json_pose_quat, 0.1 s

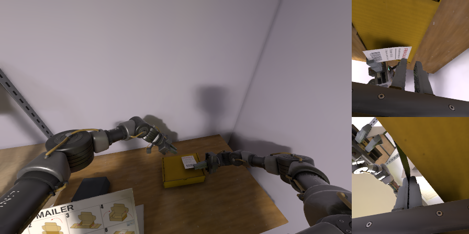R 476 -229 951, -5 100 7, -39 4 -92, 0. L 587 -138 983, -7 -63 -77, 99 -10 0, 15. Base. Camera 140 -23 1548, 79 -22 -57, -26 -97 0
{"right": {"position": [0.476, -0.229, 0.951], "rotation": [0.713, -0.671, 0.118, 0.165], "gripper": 0.000}, "left": {"position": [0.587, -0.138, 0.983], "rotation": [0.225, 0.700, 0.630, -0.250], "gripper": 0.015}, "base": [0.000, 0.000, 0.000]}

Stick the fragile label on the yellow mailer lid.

{"right": {"position": [0.473, -0.230, 0.942], "rotation": [0.714, -0.679, 0.097, 0.144]}, "left": {"position": [0.575, -0.166, 0.966], "rotation": [0.227, 0.699, 0.629, -0.254]}}
